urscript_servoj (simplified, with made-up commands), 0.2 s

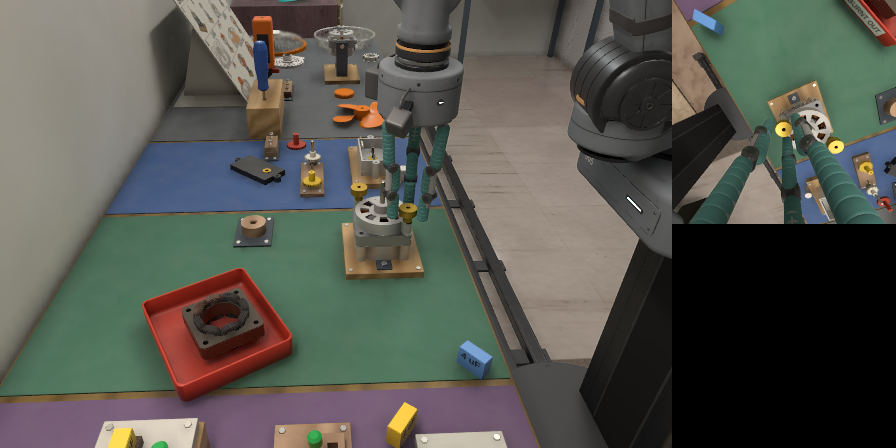R joints -29 34 7 133 -12 46 55, 444 52 104, 1 0 -100, 95 32 0, 32. Torso joints 697. Base. Camera 569 663 489, -3 -83 -56, -100 4 -1
servoj([-0.5019, 0.5904, 0.1208, 2.3238, -0.2166, 0.8043, 0.9524])
rq_move(192)
set_torso([0.697])
set_base([0.000, 0.000, 0.0000])

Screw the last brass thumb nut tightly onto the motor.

servoj([-0.4241, 0.4734, 0.1004, 2.3514, -0.2094, 0.7940, 0.5116])
